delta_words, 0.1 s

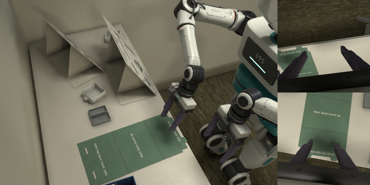R 123 934 675, -31 94 -13, -40 0 92, 70. L 288 896 533, -23 97 -8, 34 0 -94, 109. Camera 1033, 0 74 67, 100 0 0

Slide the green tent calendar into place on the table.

R left 3 down 5 tipaway 0 L right 0
